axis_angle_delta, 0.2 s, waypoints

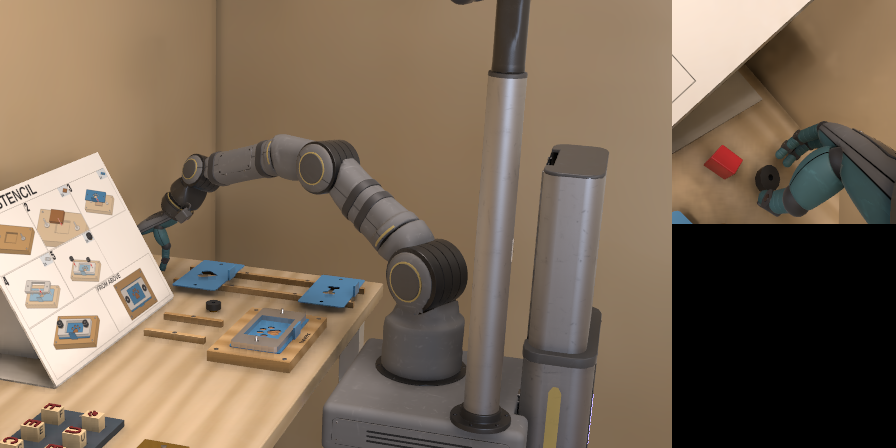R 642 -213 881, -1 0 -100, 100 3 -1, 38, tips 12 14 104, 20 65 105, 5 65 105. Base. Camera -216 1600 1549, 25 -93 -28, -96 -27 4

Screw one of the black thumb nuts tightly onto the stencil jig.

position: 0.0 0.0 -1.5; rotation: 0.59 -0.38 0.71 0.7; gripper: 3.9; thumb: 0.0 0.0 0.0; index: 0.0 0.0 0.0; middle: 0.0 0.0 0.0
base: 0.0 0.0 0.0
